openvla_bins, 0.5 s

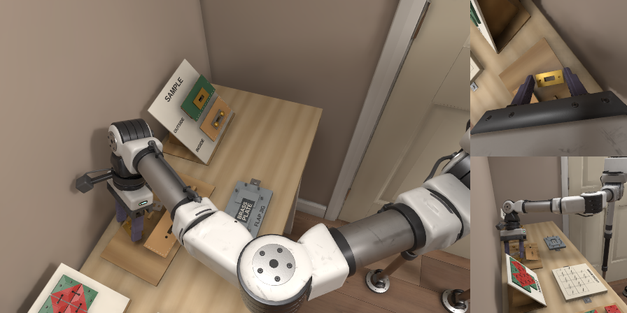R -234 152 746, -18 84 52, -65 -49 57, 59. Camera 715, -6 -58 -81

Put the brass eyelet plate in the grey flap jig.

128 125 124 128 128 128 88
